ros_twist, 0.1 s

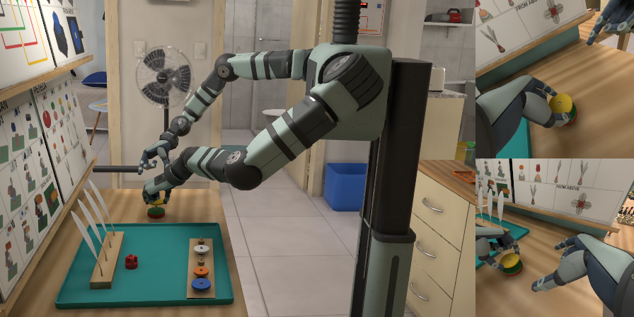R 568 -222 903, -15 69 -71, 98 21 -1, 52, tips 13 -5 105, 13 84 105, 5 37 62, -8 34 55. L 544 -104 848, 7 -44 -90, -99 -16 0, 25, tips 12 -14 104, 12 -64 105, 6 -38 53, -8 -36 47. Base. Camera 325 1257 1364, -1 -96 -27, -100 0 4

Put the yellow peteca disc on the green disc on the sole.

right_twist: {linear: {x: 0.000, y: 0.000, z: 0.000}, angular: {x: 0.00, y: 0.00, z: 0.00}}
right_gripper: {position: 0.052}
right_thumb: {thumb_x: 0.000, thumb_y: 0.000, thumb_z: 0.000}
right_index: {index_x: 0.000, index_y: 0.000, index_z: 0.000}
right_middle: {middle_x: 0.000, middle_y: 0.000, middle_z: 0.000}
right_ring: {ring_x: 0.000, ring_y: 0.000, ring_z: 0.000}
left_twist: {linear: {x: 0.001, y: -0.001, z: -0.050}, angular: {x: 0.00, y: 0.00, z: 0.00}}
left_gripper: {position: 0.010}
left_thumb: {thumb_x: 0.000, thumb_y: 0.000, thumb_z: 0.000}
left_index: {index_x: 0.000, index_y: 0.000, index_z: 0.000}
left_middle: {middle_x: 0.000, middle_y: 0.000, middle_z: 0.000}
left_ring: {ring_x: 0.000, ring_y: 0.000, ring_z: 0.000}
cmd_vel: {linear: {x: 0.000, y: 0.000}, angular: {z: 0.00}}
